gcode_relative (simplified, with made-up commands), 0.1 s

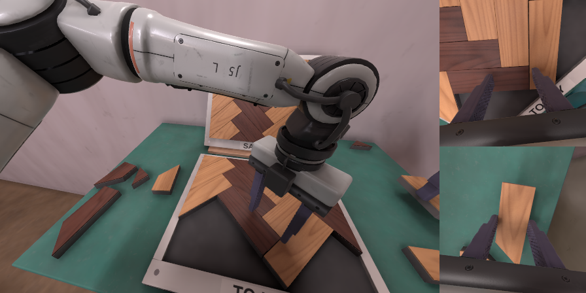R 430 -477 74, 0 -1 -100, -1 -100 1, 53. L 322 -71 69, -5 4 -100, -69 -73 0, 69. Base. Camera 156 11 373, 79 11 -60, 14 -99 0

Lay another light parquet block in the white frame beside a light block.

T1 G91 G1 X-5.5 Y27.6 Z0.9 A-0.4 B-0.1 C-2.6 S43.4
T2 G91 G1 X6.1 Y22.9 Z1.9 A0.7 B0.7 C1.4 S69.4
